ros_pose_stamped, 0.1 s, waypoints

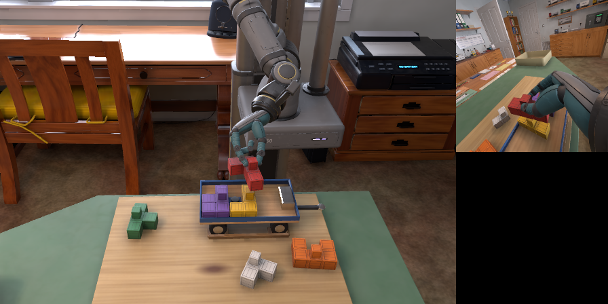R 507 -145 1031, 83 8 -56, 9 -100 -1, 3, tips 13 25 104, 13 50 105, 5 32 59. Camera 1154 -256 1519, -81 8 -58, 9 100 2
pose: {position: {x: 0.5068, y: -0.1453, z: 1.0309}, orientation: {x: -0.881, y: -0.037, z: -0.470, w: 0.023}}
gripper: {position: 0.0033}
thumb: {thumb_x: 0.0127, thumb_y: 0.0251, thumb_z: 0.1045}
index: {index_x: 0.0131, index_y: 0.0504, index_z: 0.1053}
middle: {middle_x: 0.0051, middle_y: 0.0316, middle_z: 0.0587}

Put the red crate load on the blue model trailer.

pose: {position: {x: 0.4904, y: -0.1243, z: 1.0241}, orientation: {x: -0.881, y: 0.010, z: -0.473, w: 0.000}}
gripper: {position: 0.0000}
thumb: {thumb_x: 0.0138, thumb_y: 0.0381, thumb_z: 0.0999}
index: {index_x: 0.0149, index_y: 0.0382, index_z: 0.1009}
middle: {middle_x: 0.0050, middle_y: 0.0317, middle_z: 0.0589}
